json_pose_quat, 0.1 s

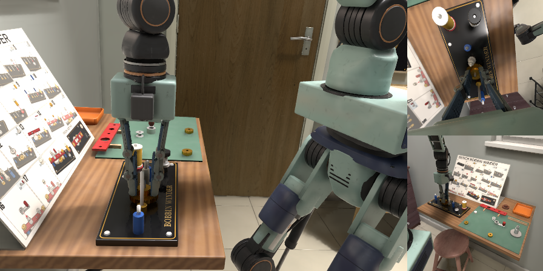R 519 -1 850, 0 0 -100, -92 40 0, 23. Base. Camera 689 492 1137, -46 -81 -35, -88 47 7
{"arm": {"position": [0.519, -0.001, 0.850], "rotation": [0.000, -0.548, 0.836, 0.002], "gripper": 0.023}, "base": [0.000, 0.000, 0.000]}

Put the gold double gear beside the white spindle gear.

{"arm": {"gripper": 0.038}}
